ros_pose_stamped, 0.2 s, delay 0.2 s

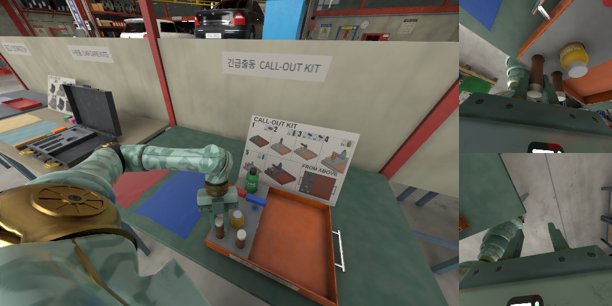R 418 -436 229, 0 -1 -100, 13 -99 1, 50. L 296 223 102, -27 -28 -92, 72 -69 0, 25. Base. Head 40 38. Camera 142 55 561, 60 51 -62, 64 -77 0
right_pose: {position: {x: 0.4177, y: -0.4356, z: 0.2287}, orientation: {x: 0.998, y: 0.065, z: -0.002, w: 0.005}}
right_gripper: {position: 0.0498}
left_pose: {position: {x: 0.2961, y: 0.2233, z: 0.1022}, orientation: {x: 0.902, y: 0.383, z: -0.185, w: 0.077}}
left_gripper: {position: 0.0247}
base: {forward: 0.0000, left: 0.0000, turn_left: 0.000}
head: {pan: 0.698, tilt: 0.663}

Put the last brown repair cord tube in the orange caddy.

right_pose: {position: {x: 0.4178, y: -0.4355, z: 0.2287}, orientation: {x: 0.998, y: 0.065, z: -0.002, w: 0.005}}
left_pose: {position: {x: 0.2965, y: 0.2235, z: 0.0914}, orientation: {x: 0.902, y: 0.383, z: -0.185, w: 0.077}}
left_gripper: {position: 0.0006}
